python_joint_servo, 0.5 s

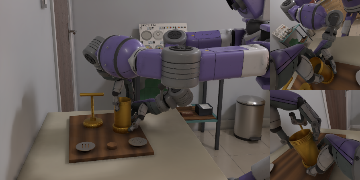R joints 123 0 -118 104 -155 88 5, 545 121 28, 55 54 -63, 70 -71 0, 44, tips 16 6 125, 14 85 125, 6 45 63, -10 43 56. L joints 123 37 -86 72 124 -84 -79, 552 126 106, 1 -1 -100, 38 92 0, 51, tips 19 -12 125, 24 -79 125, 6 -78 125, -10 -43 55. Torso joints 308. Camera 322 1101 438, 18 -95 -27, -98 -19 0
right.servo_j([2.154, 0.008, -2.067, 1.812, -2.697, 1.539, 0.089])
right.gripper.move(0.044)
right.move_thumb(0.016, 0.006, 0.125)
right.move_index(0.014, 0.085, 0.125)
right.move_middle(0.006, 0.045, 0.063)
right.move_ring(-0.010, 0.043, 0.056)
left.servo_j([2.142, 0.652, -1.507, 1.261, 2.172, -1.467, -1.376])
left.gripper.move(0.051)
left.move_thumb(0.019, -0.012, 0.125)
left.move_index(0.024, -0.079, 0.125)
left.move_middle(0.006, -0.078, 0.125)
left.move_ring(-0.010, -0.043, 0.055)
torso.move(0.308)

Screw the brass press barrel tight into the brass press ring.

right.servo_j([2.148, 0.010, -2.073, 1.808, -2.705, 1.523, 0.089])
right.gripper.move(0.029)
right.move_thumb(0.015, 0.036, 0.121)
right.move_index(0.018, 0.054, 0.120)
right.move_ring(-0.010, 0.043, 0.055)
left.servo_j([2.148, 0.601, -1.528, 1.185, 2.195, -1.550, -1.507])
left.gripper.move(0.036)
left.move_thumb(0.010, -0.043, 0.117)
left.move_index(0.023, -0.064, 0.123)
left.move_middle(0.006, -0.064, 0.122)
torso.move(0.311)
